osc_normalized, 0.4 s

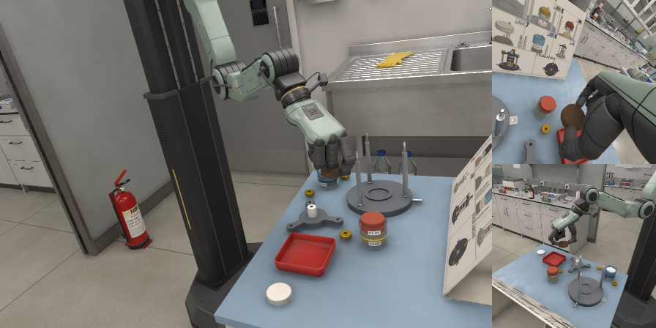R 659 -257 169, 2 0 -100, 90 -44 2, 27, tips 22 25 129, 22 88 130, 8 54 76, -13 51 68. Base. Camera 1067 -915 562, -65 65 -40, 75 64 -19

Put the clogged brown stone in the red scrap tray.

[-0.058, -0.463, -0.313, -0.006, 0.013, -0.092, 0.80, 0.000, 0.000, 0.000, 0.000, 0.000, 0.000, 0.000, 0.000, 0.000, 0.000, 0.000, 0.000, 0.000, 0.000, 0.000]
